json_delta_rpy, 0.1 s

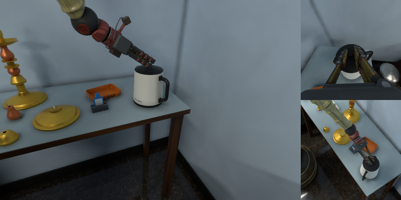R 858 -146 199, 66 -50 -56, -60 -80 1, 24. Camera 249 -403 396, 80 31 -51, 38 -92 4

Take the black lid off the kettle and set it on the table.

{"arm": {"position": {"x": 0.9, "y": 0.6, "z": 2.1}, "grip": 0.09}}
